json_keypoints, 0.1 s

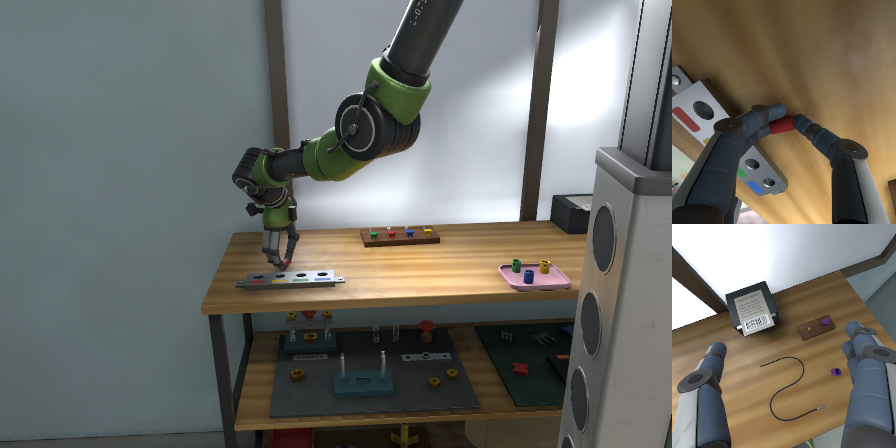R 606 -173 203, 71 -6 -71, -9 -100 0, 126, tips 0 -75 146, 12 74 147, -12 74 147. L 424 618 20, 0 0 -100, 94 -34 0, 13, tips 0 18 145, 12 -7 146, -12 -17 147. Base. Camera -615 285 494, 92 18 -34, 18 -98 -3
{"right": {"points": [520.9, -166.1, 287.6, 612.0, -100.7, 203.0, 599.2, -246.2, 202.9], "thumb": [0.0, -74.9, 145.6], "index": [11.5, 73.7, 146.7], "middle": [-11.5, 73.6, 146.7]}, "left": {"points": [424.3, 617.9, 140.4, 439.4, 612.2, 20.4, 408.5, 623.3, 20.4], "thumb": [0.0, 18.0, 145.3], "index": [11.5, -6.6, 146.0], "middle": [-11.5, -17.2, 146.5]}, "base": [0.0, 0.0, 0.000]}

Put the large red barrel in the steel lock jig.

{"right": {"points": [520.8, -166.2, 287.7, 611.8, -100.7, 203.2, 599.1, -246.2, 202.9]}, "left": {"points": [422.5, 617.3, 140.2, 437.3, 615.6, 20.2, 408.2, 620.1, 20.2], "thumb": [0.0, 16.3, 144.8], "index": [11.5, -7.4, 146.2], "middle": [-11.5, -14.3, 145.7]}, "base": [0.1, 0.0, 0.000]}
